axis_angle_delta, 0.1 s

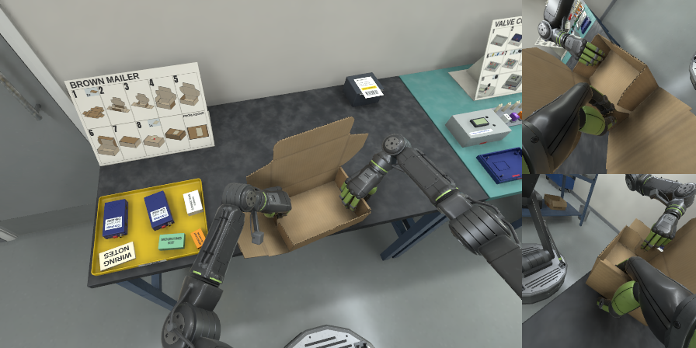R 530 -129 24, -19 10 -98, -31 94 15, 23, tips 18 21 124, 21 60 123, 3 59 122, -13 55 114, -28 56 108. L 548 134 55, 17 2 -99, -5 100 1, 0, tips 15 -38 124, 24 -50 124, 6 -50 126, -10 -43 56, -22 -42 51. Base. Camera 198 252 848, 53 -11 -84, -22 -97 -1

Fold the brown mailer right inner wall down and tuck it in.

right position: -0.1 -0.1 0.2; rotation: -0.16 0.91 0.38 1.2; gripper: 2.2; thumb: -0.2 0.4 0.1; index: 0.0 0.1 0.1; middle: 0.0 0.2 0.1; ring: 0.0 0.4 0.3; little: 0.0 0.9 0.1
left position: 0.0 0.0 -0.1; rotation: 0.79 0.50 -0.36 0.1; thumb: 0.4 -3.8 -2.2; index: -0.7 2.3 -1.5; middle: -0.1 1.5 -0.9; ring: 0.0 0.0 0.0; little: 0.1 0.0 0.0
base: 0.0 0.0 0.0
